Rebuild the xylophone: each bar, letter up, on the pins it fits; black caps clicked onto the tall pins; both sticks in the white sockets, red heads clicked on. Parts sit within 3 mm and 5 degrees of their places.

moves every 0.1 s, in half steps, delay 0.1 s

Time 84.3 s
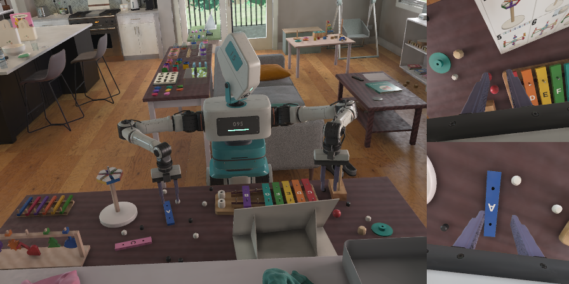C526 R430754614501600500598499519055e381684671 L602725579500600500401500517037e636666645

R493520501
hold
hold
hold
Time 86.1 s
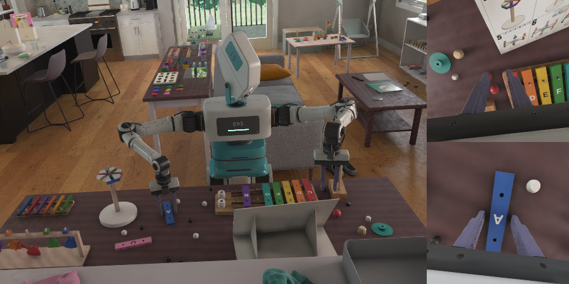C526 R427769614500600500597500523049e381687671 L602725579500600500401500517037e636666645

R500500500500500500467
hold
R500496500
R500484500
R502466501
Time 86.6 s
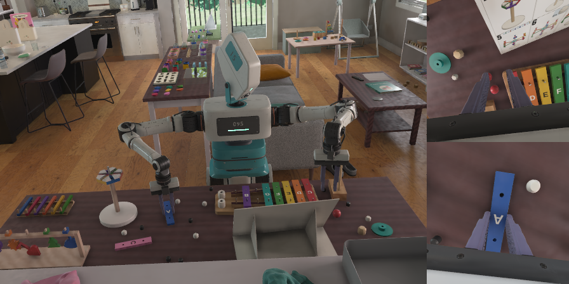C526 R427769614500600500597500523032e381687671 L602725579500600500401500517037e636666645

R515440501500502500500
R531422501500506500500
R559428504500506500500e512474465
R580444507503506499500e518470446
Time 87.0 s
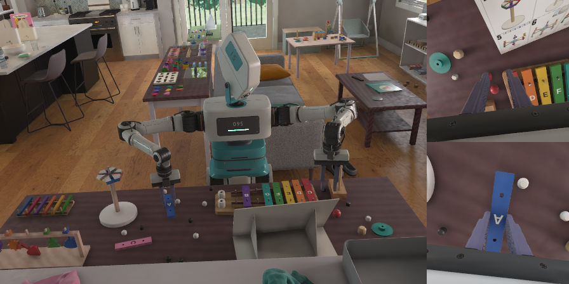C526 R431757614500600499598500521032e381685670 L602725579500600500401500517037e636666645

R593460509503506499500e528474431
R602472509501506498500e536476424
R604482508500506500500e546472418
R604488508500506500500
